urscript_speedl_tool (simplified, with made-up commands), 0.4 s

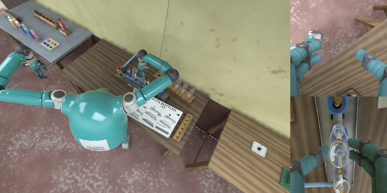R -2 1020 796, -1 100 -2, -56 -2 -83, 28, tips 0 -23 145, 12 22 146, -12 22 147. L -767 905 697, 0 100 0, -21 0 98, 56, tips 0 37 145, 12 -36 147, -12 -36 147. Base. Camera 1219, 2 88 48, 100 -3 0

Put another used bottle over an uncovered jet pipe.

right: speedl(in_tool([0.000, 0.000, 0.000, 0.00, 0.00, 0.00]), a=5)
right: rq_move(189)
right: set_thumb([0.000, -0.023, 0.005])
right: set_index([0.000, 0.018, 0.002])
right: set_middle([0.000, 0.023, 0.005])
left: speedl(in_tool([0.000, 0.000, 0.000, 0.00, 0.00, 0.00]), a=5)
left: rq_move(141)
left: set_thumb([0.000, 0.000, 0.000])
left: set_index([0.000, 0.000, 0.000])
left: set_middle([0.000, 0.000, 0.000])
set_base([0.000, 0.000, 0.000])
